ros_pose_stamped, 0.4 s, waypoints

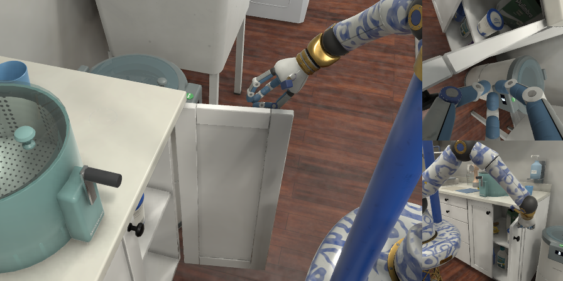R 380 455 840, -33 64 -69, 62 70 35, 9, tips 0 -12 147, 11 6 147, -10 6 147. Camera -492 228 1654, 63 25 -73, 37 -93 1
pose: {position: {x: 0.3801, y: 0.4546, z: 0.8396}, orientation: {x: -0.267, y: -0.880, z: -0.281, w: 0.274}}
gripper: {position: 0.0086}
thumb: {thumb_x: 0.0000, thumb_y: -0.0123, thumb_z: 0.1468}
index: {index_x: 0.0108, index_y: 0.0065, index_z: 0.1469}
middle: {middle_x: -0.0103, middle_y: 0.0061, middle_z: 0.1465}

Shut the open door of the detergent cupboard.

pose: {position: {x: 0.3072, y: 0.4374, z: 0.8372}, orientation: {x: -0.268, y: -0.879, z: -0.282, w: 0.275}}
thumb: {thumb_x: 0.0000, thumb_y: -0.0123, thumb_z: 0.1470}
index: {index_x: 0.0104, index_y: 0.0065, index_z: 0.1471}
middle: {middle_x: -0.0105, middle_y: 0.0063, middle_z: 0.1467}
